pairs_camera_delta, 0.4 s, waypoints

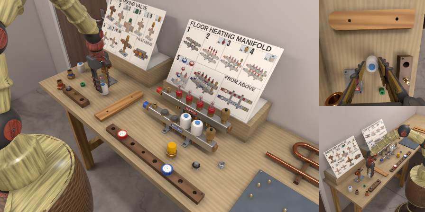R -285 -103 1213, 0 76 65, -69 47 -55, 41. Base. Camera 760, 0 -76 -65

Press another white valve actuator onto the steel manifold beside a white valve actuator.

position x=+27 y=-50 z=-72 rotation rx=+0.1 ry=-0.1 rz=+0.1 grip=-9 | base forward=-1 left=+0 turn_left=+0.0
